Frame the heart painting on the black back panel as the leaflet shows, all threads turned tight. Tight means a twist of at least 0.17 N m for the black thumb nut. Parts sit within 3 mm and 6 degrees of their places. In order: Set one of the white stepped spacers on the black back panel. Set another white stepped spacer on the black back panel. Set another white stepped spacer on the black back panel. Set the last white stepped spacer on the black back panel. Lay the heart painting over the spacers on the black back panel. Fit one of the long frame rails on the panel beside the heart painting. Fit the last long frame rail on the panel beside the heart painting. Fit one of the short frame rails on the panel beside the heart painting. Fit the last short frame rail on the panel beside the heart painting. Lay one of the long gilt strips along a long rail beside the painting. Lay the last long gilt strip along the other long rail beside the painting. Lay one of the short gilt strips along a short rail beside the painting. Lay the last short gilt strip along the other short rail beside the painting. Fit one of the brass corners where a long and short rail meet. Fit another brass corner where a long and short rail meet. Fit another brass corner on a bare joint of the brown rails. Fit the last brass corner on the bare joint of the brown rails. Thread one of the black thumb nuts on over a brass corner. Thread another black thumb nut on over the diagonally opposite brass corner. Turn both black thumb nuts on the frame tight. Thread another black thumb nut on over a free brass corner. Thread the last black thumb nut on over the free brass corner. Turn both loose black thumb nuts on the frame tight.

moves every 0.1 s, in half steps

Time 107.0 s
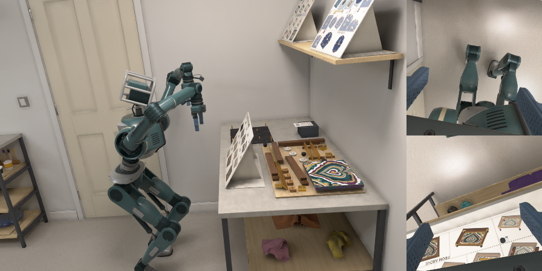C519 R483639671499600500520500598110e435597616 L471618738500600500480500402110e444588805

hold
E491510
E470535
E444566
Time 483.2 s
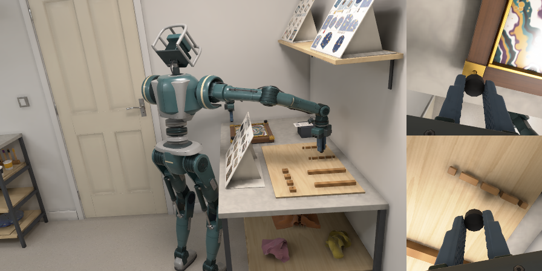C519 R640676643501600499579500561023e573594628 L539676812501600500495500400023e466611796

R450464603498434501500
R441486614498426501500
R436496621501424502500
R435500624501422502500
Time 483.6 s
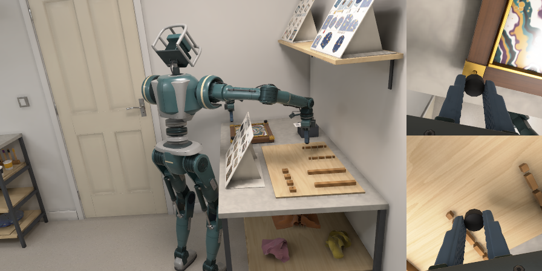C519 R628673668501600499536501593023e572592626 L539676812501600500495500400023e466611796

R435502624501422502500
R433506620502424503500
R433508618502426503500
R435506619501424502500
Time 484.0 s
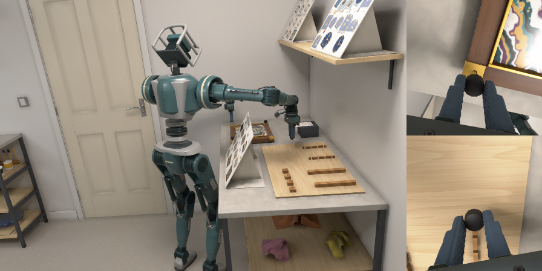C519 R614674693499600499480500598023e576596632 L539676812501600500495500400023e466611796

R437500620500422500500e528524561
R437498620500422500500
R440498620500424500500
R441502614501428502500
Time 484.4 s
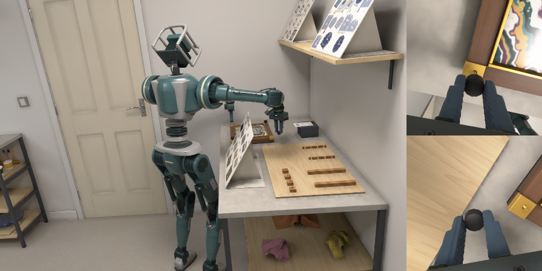C519 R601674719499600499430500572023e581602647 L539676812501600500495500400023e466611796

R448504604503434500500
R460510580502448499500
R474514552500466500500
R488510527500482500500
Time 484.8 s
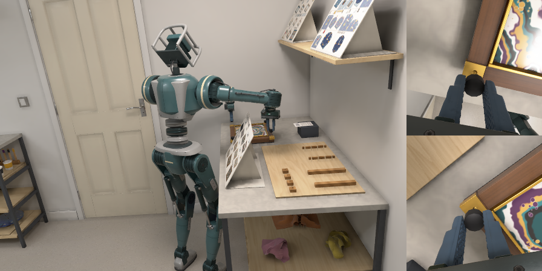C519 R594676734499600499411500545023e584607661 L539676812501600500495500400023e466611796

R496506508
hold
hold
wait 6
R502502499 L500502500
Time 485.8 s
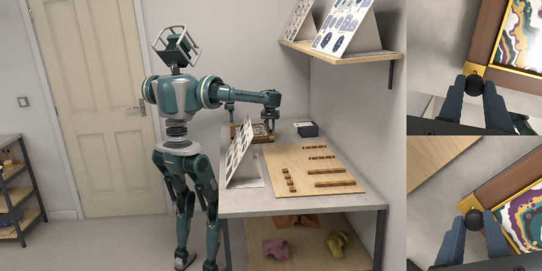C519 R594677734499600499410500544023e584607662 L539676812501600500495500400023e466611796

R502506499 L500506500
R502510499 L500510500
R500510500 L498512501
R500510500 L497512500
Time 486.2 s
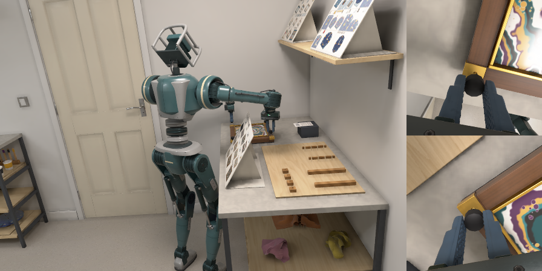C519 R594678734499600499410500544023e584608662 L539678812501600500495500400023e466612795

R503510500 L497510500
R503510500499500498500 L500510500
R503508500 L500510500
R500508500 L500510500
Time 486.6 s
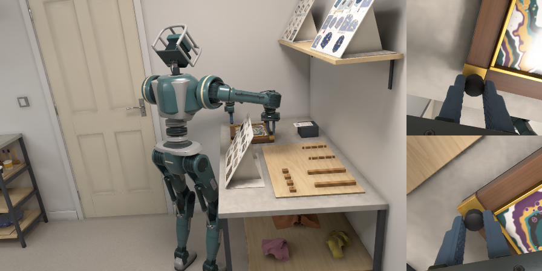C519 R595680734500600499410501544023e583608663 L539680812501600500495500400023e466613795

R500508500500502500500 L500510500500502500500
R500510500500508500500 L500510500500506500500
R500508500500512500500 L500508500500512500500
R500508500500514500500 L500506500500514500500
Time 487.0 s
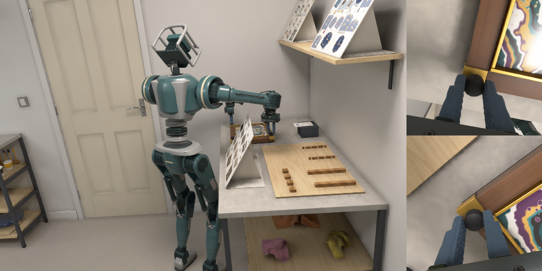C519 R595682734500600499412501548023e583609663 L539682812501600500490500400023e466614794

R500506500500516500500 L500506500500516500500
R500504500500514500500 L500504500500514500500
hold
R502502499500502500500
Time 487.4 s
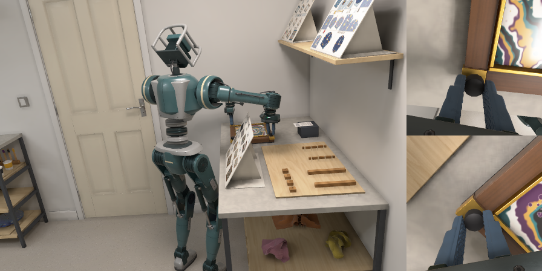C519 R595683734500600499417501556023e583609663 L539683812501600499482500402023e466614794

hold
hold
R500502497500520500500 L500502500500522500500
R500502497500544500500 L500502500500546500500
R500502497500578500500 L500502500500580500500
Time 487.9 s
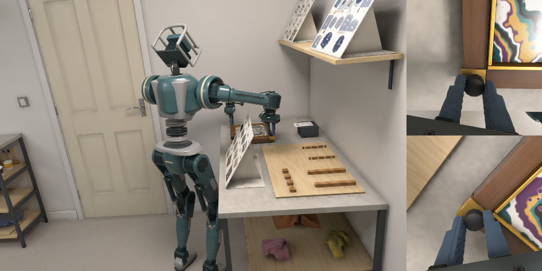C519 R595683734500600499426501567023e583610663 L539683812501600499467500406023e466614794

R500502497500604500500 L500502500500608500500
R500502497500618500500e500500500 L500502500500622500500
R500502497500622500500 L500502500500624500500
R500502497500622500500 L500502500500622500500
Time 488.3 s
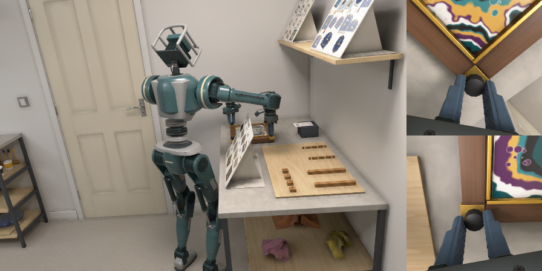C519 R595683734500600499497501600023e583610663 L539683812501600499408500461023e467613794

R500502497500622500500 L500502500500624500500
R499502496500622500500 L500502500500624500500
R499502496500622500500 L500502500500624500500
R499502496500624500500 L500502500500624500500
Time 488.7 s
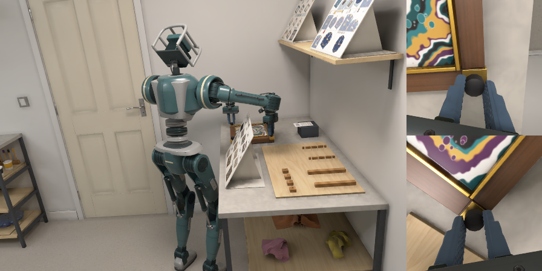C519 R595683734500600499575501566023e583612663 L539683812500600499412501547023e467612794

R499502496500622500500 L500502500500624500500
R499502496500622500500 L500502500500624500500
R499502496500622500500e499500496 L500502500500624500500
R499502496500622500500 L500502500500624500500
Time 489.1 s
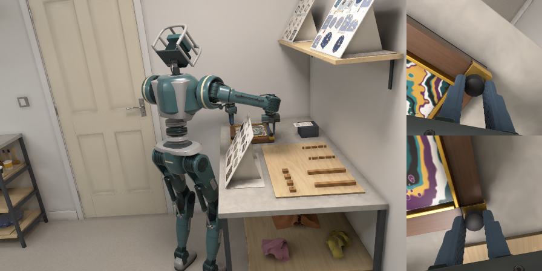C519 R595683734500600500599500484023e582613662 L539683812500600499481501598023e467612794

R498502497498622501500 L500502500500626500500
R498502497498622501500 L500502500500624500500
R498502497498622501500 L500502500500624500500
R498502497498622501500 L500502500500624500500
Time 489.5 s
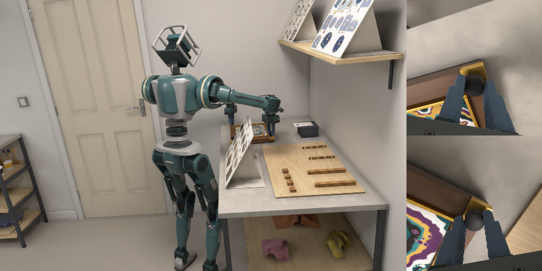C519 R595683734501600499550499414023e582614662 L539683812500600500565500576023e467611795

R498502497500622503500 L500502500500624500500
R498502497500624503500 L500502500500624500500
R498502497501622502500 L500502500500624500500
R498502497500622500500e499504498 L500502500500626500500
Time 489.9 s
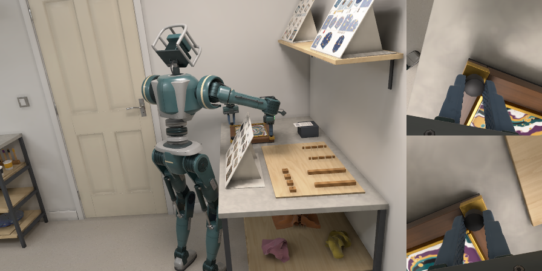C519 R595683734501600499465499407023e581616662 L539683812501600500600499496023e467611795

R498502497500622500500 L500502500500624500500
R498502497501622502500 L500502500500624500500
R499502498501608502510 L500502500500610500510
R499502498498542501508 L500502500500544500508
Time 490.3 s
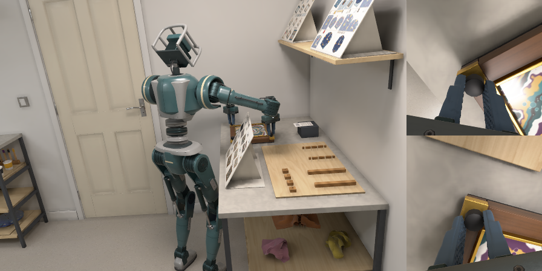C519 R595683734500600499406500465027e581618662 L539683812501600500562499421024e467610795

R498500501500468500500 L500502500500468500500
R498500501500414500500 L500502500500414500500
R500500500500388500500 L500500500500388500500
R500500500500378500500 L500500500500378500500
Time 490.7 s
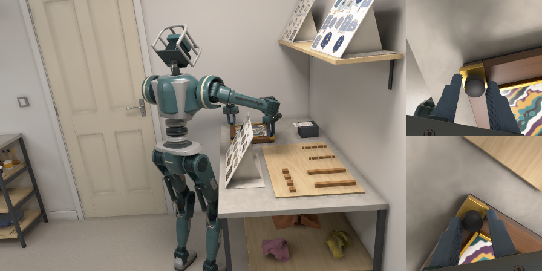C519 R594683734500600499434499425031e581617662 L539683812501600500591499459031e467611795

R500500500500378500500 L500500500500378500500
R500498500500378500500 L500500500500378500500
R500498500500376500500 L500500500500376500500
R500500500500378500500e504488502 L502500499500378500500
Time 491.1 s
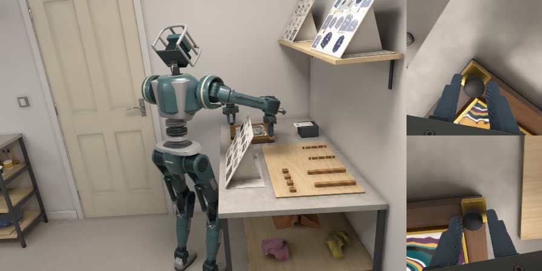C519 R594683734500600499517499401031e581616662 L539683813500600500589500546031e467611794

R500500500500378500500 L502500499500378500500
R502500499500378500500 L500500500500378500500
R500500500500378500500 L499500498500378500500
R500500500500378500500 L500500500500376500500
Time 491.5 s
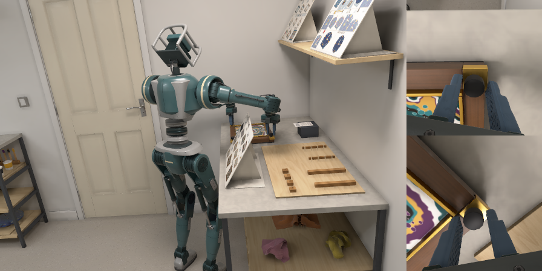C519 R594683734500600499587499451031e582614662 L539683812500600499520501598031e467611794

R500500500500378500500 L500500500500378500500
R502500499500376500500 L500500500500378500500
R500500500500376500500 L500500500500378500500
R500500500500378500500 L500500500500376500500
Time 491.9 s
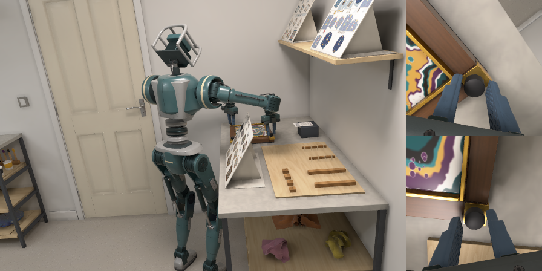C519 R594683734501600499592500538031e582612662 L539683812501600499436501577031e467612794

R500500500500378500500 L500500500500376500500
R500500500498376501500 L500500500500378500500e499510498
R500500500498376501500 L500500500501378502500
R501500502500376500500 L500500500500376500500
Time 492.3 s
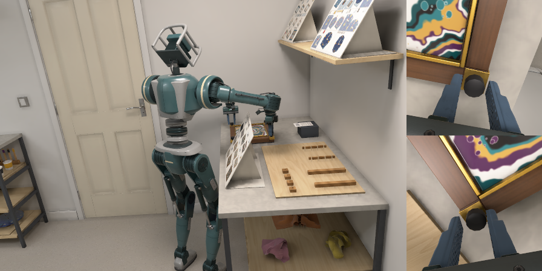C519 R594683734500600499528501596031e583611663 L539683812501600499400501498031e467613794

R500500500500378500500e504488502 L500500500500376500500
R500500500500378500500 L500500500500378500500
R501500502500376500500 L500500500500376500500
R500500500500378500500 L500500500500378500500
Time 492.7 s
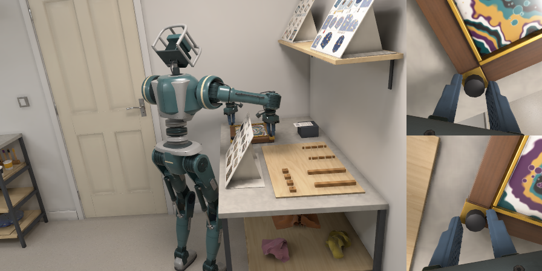C519 R595683734500600499442501582031e583609663 L539683812501600500439500420031e466614794

R500500500500392500482 L498500501500390500482
R500500500500456500500 L500500500500456500500
R500500500500532500500 L500500500500532500500
R500500500500588500500 L500502500500588500500
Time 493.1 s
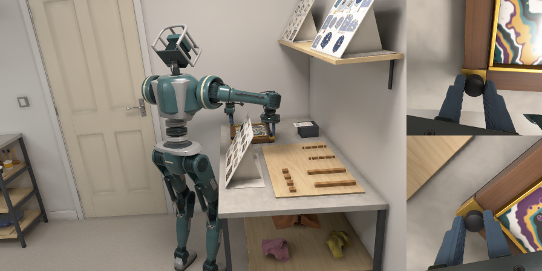C519 R594683734500600499419500558023e583609663 L539683812501600500469500405024e466614794

R502500499500612500500 L500502500500612500500
R502500499500620500500 L500502500500620500500
R502500499500622500500 L500502500500622500500
R502500499500624500500e500500500 L500502500500624500500
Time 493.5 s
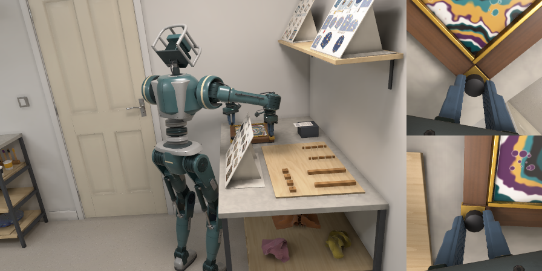C519 R594683734500600499490501599023e583611663 L539683812501600499408501461023e466613794

R502500496500624500500 L500502500500624500500
R502500496500624500500 L500502500500622500500
R502500496500624500500 L500502500500624500500
R501500494500624500500 L500502500500624500500
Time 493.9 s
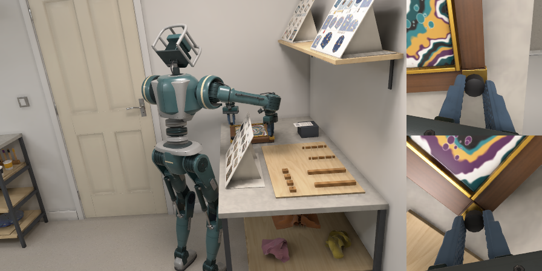C519 R594683734500600499571500570023e583612663 L539683812501600499412501547023e467613794

R501500494500624500500 L500502500500624500500
R501500494500624500500 L500502500500622500500
R501500494498622501500 L500500500502622499500
R498500494498622501500 L500500500502624499500
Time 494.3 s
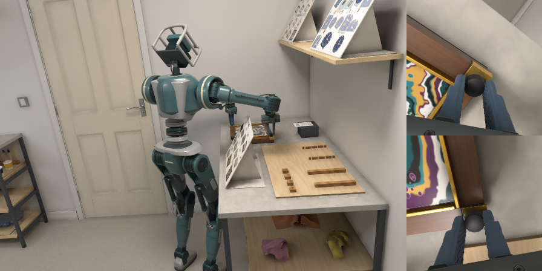C519 R595683735500600500599500488023e582613663 L539683812501600499482501598023e467612794

R498500494498624501500 L500502500500624500500
R498500494498624501500e499500498 L500502500500622500500
R499500496498624501500 L500502500500622500500
R498500497500624503500 L500502500500624500500
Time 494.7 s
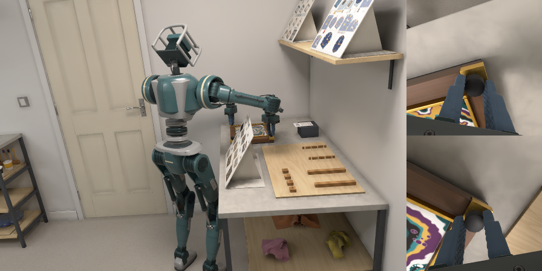C519 R595683734501600499552499415023e582614662 L539683812500600499565500576023e467611794

R498500497500624503500 L500500500500624500500
R499500498500622503500 L500500500500622500500
R499500498501622502500 L500500500500624500500
R497500500500622500500 L500502500500624500500
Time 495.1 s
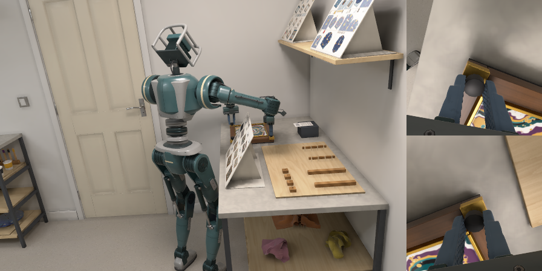C519 R595683734500600499466499406023e581616662 L539683812500600499600500496023e467611794

R498500501500624500500 L500502500500624500500
R498500501500624500500 L500502500500622500500
R498500501500614500500e500502500 L500502500500614500500
R501500502500572500500 L500502500500574500500
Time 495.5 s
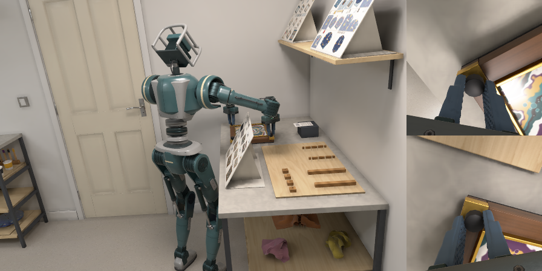C519 R594683734500600499406500466023e581618662 L539683812500600500561500420023e467610794

R501500502500528500500 L500500500500528500500
hold
hold
R501500502500468500510 L500502500500470500510
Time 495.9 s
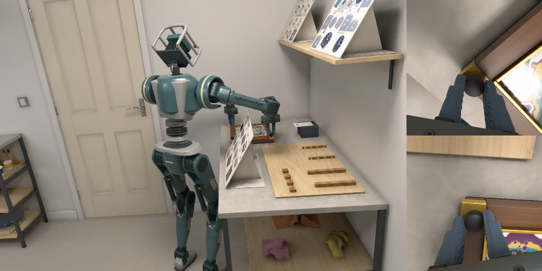C519 R594683734500600499402500478023e581618662 L539683812500600500550500414023e467610794

R501500502500434500508 L500502500500436500508
R501500502500406500500 L500500500500406500500
R500500500500388500500 L500498500500388500500
R500500500500378500500 L500500500500380500500
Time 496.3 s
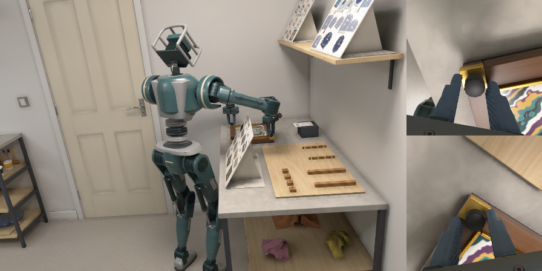C519 R594683734500600499434499425031e581617662 L539683812500600500591500459031e467611794

R500500500500378500500 L500500500500378500500
R500500500500378500500 L500500500502376499500
R499500498500376500500 L500500500502376499500
R500500500500376500500 L500500500500378500500
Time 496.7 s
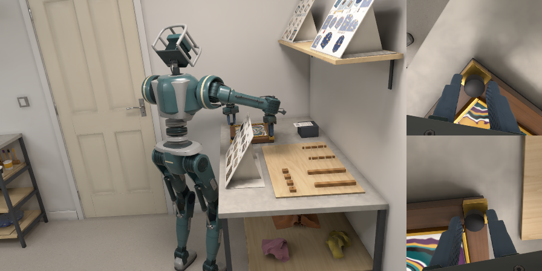C519 R594683734500600499517499401031e582615662 L539684812500600500589500545031e467611795

R500500500500376500500 L500500500500376500500
R502500499500378500500 L500500500500376500500
R500500497500378500500 L500500500500378500500
R500500500500378500500 L500500500500378500500
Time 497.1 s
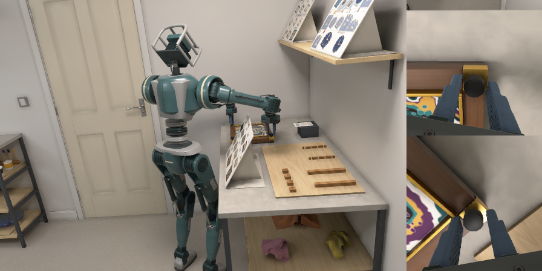C519 R594683734500600499588499452031e582614662 L539684812500600499520501598031e467611794

R500500500500378500500e504486502 L500500500500378500500
R500500500500378500500 L500500500502378499500
R500498500500378500500 L500500500502378499500
R500500500500378500500 L500500500500378500500
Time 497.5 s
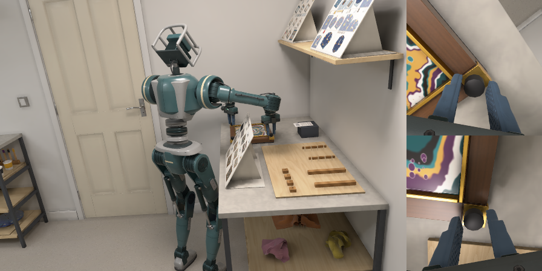C519 R594683734500600499592500538031e583612663 L539683812501600500436501577031e467612794

R503500500500376500500 L498500501500376500500
R501500502500378500500 L500500500500378500500e499510498
R500500500500378500500 L500500500500378500500
R500500500500378500500 L500502500500378500500
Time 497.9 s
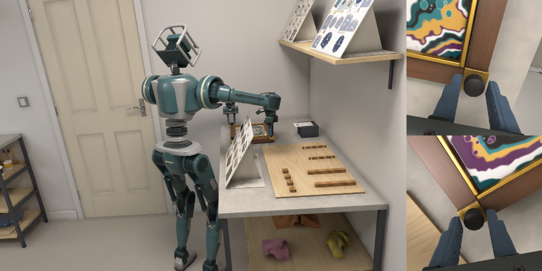C519 R595683734500600499528501596031e583611663 L539684812501600500400501498031e467613794

R500500500500376500500 L500500500500376500500
R500500500500378500500 L500500500500378500500
R500500500500378500500 L500500500500378500500
R500500500499378498500 L500500500500378500500
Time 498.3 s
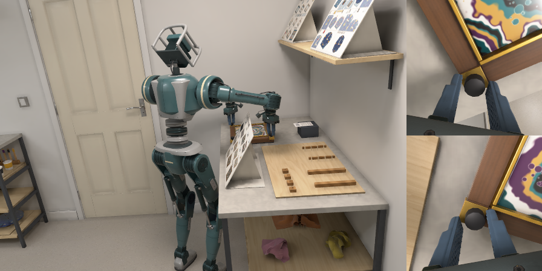C519 R595683734500600499442500582031e583610663 L539684813501600500439500421031e467614794

R500500500499390498482 L502500499500390500482
R500500500500456500500e502492503 L500500500500458500500
R500500500500532500500 L500500500500532500500
R502500499500588500500 L500500500500586500500
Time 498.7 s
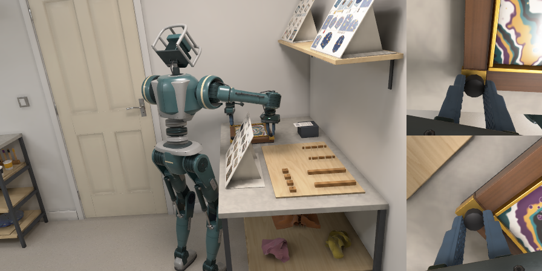C519 R594683734500600499418501558023e583609663 L539684812501600500469500405024e467614794

R502500499500614500500 L500500500500612500500
R502500499500622500500 L500500500500622500500
R502500499500624500500 L500500500500624500500
R502500499500624500500 L500500500500622500500
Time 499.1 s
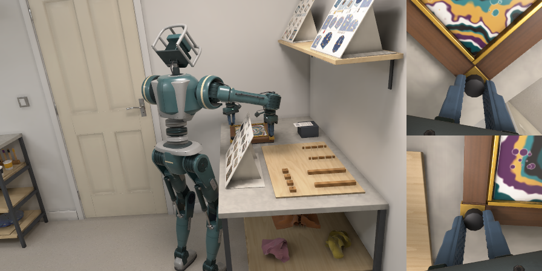C519 R594683734500600499490501599023e583610663 L539684812501600499408500461023e467613794

R502500499500624500500 L500500500500622500500
R502500499500622500500 L500500500500622500500
R502500499500622500500 L500500500500622500500
R502500499500624500500e499500498 L500500500500624500500
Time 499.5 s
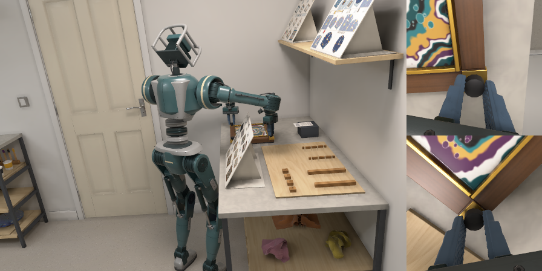C519 R594683734500600499571501570023e583612663 L539684812501600499412501547023e467613794

R502500499500624500500 L500500500500624500500
R500500500500624500500 L500500500500624500500
R500500500500624500500 L500500500500624500500
R500500500500622500500 L500500500500622500500
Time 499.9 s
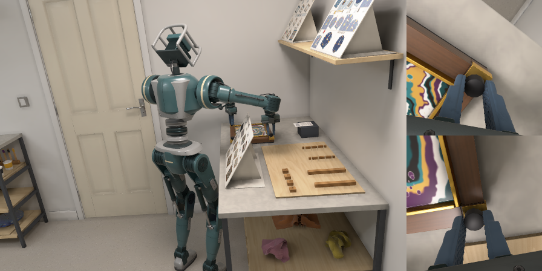C519 R594683734500600499599500487023e582613663 L539684812501600499482501598023e467612794

R502500499502622499500 L500500500500622500500
R503500500502622499500 L500500500500622500500
R503500500500624500500 L500500500500624500500
R503500500500624500500e500502500 L500500500500624500500
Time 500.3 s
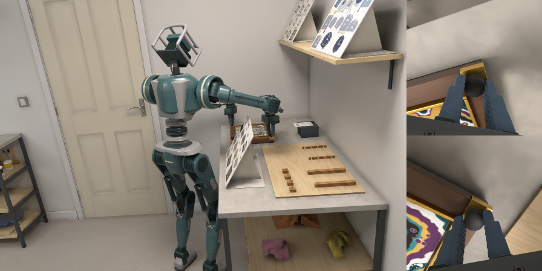C519 R594683734500600499552499415023e582615662 L539684812501600499566500575023e467611794

R503502500500622500500 L500500500500622500500
R503500500500622500500 L500500500500622500500
R503500500500622500500 L500500500500622500500
R503500500500624500500 L500500500500624500500
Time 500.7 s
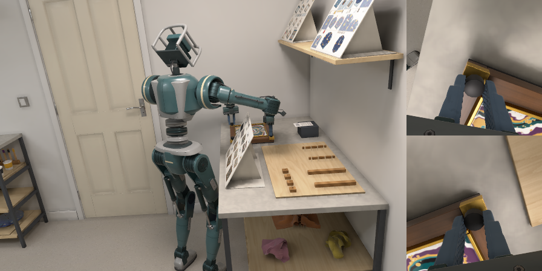C519 R594683734500600499466499406023e581616662 L539684812501600499600499496023e467611794

R503502500499624498500 L500500500500624500500
R502502499499622498500 L500500500500622500500
R502502499500610500510 L500500500500610500510
R502502499500544500508 L500500500500544500508
